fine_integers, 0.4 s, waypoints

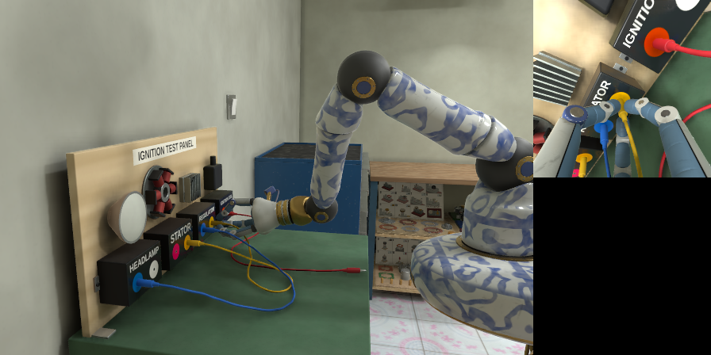R 671 -53 79, 98 -3 -21, -21 1 -98, 11, tips 0 -11 146, 9 6 146, -15 10 144. Base. Camera 339 888 378, 22 -96 -18, -97 -23 0
67089,-5279,7877,-13480,13907,-11136,1071,0,-1085,14580,948,631,14622,-1487,983,14444,0,0,0

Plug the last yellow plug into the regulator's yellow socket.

64633,-5065,9300,-12247,16501,-12533,1704,0,-1629,14552,1393,870,14565,-1615,1017,14501,8,-3,-1
